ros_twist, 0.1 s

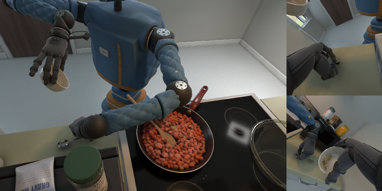R 514 53 214, 48 13 -87, 71 53 47, 96, tips 11 -14 120, 29 110 121, 6 107 127, -22 144 97. L 560 201 9, 0 0 -100, 13 99 0, 0, tips 17 -36 108, 24 -51 109, 6 -44 68, -13 -41 61. Camera 772 538 644, -61 -31 -73, -52 85 8

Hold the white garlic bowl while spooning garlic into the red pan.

right_twist: {linear: {x: 0.000, y: 0.000, z: 0.000}, angular: {x: 0.00, y: 0.00, z: 0.00}}
right_gripper: {position: 0.091}
right_thumb: {thumb_x: 0.000, thumb_y: 0.000, thumb_z: 0.000}
right_index: {index_x: 0.000, index_y: 0.000, index_z: 0.000}
right_middle: {middle_x: 0.000, middle_y: 0.000, middle_z: 0.000}
right_ring: {ring_x: 0.000, ring_y: 0.000, ring_z: 0.000}
left_twist: {linear: {x: -0.027, y: -0.002, z: 0.141}, angular: {x: 0.00, y: 0.00, z: 0.00}}
left_gripper: {position: 0.001}
left_thumb: {thumb_x: 0.000, thumb_y: 0.000, thumb_z: 0.000}
left_index: {index_x: 0.000, index_y: 0.000, index_z: 0.000}
left_middle: {middle_x: 0.000, middle_y: 0.000, middle_z: 0.000}
left_ring: {ring_x: 0.000, ring_y: 0.000, ring_z: 0.000}
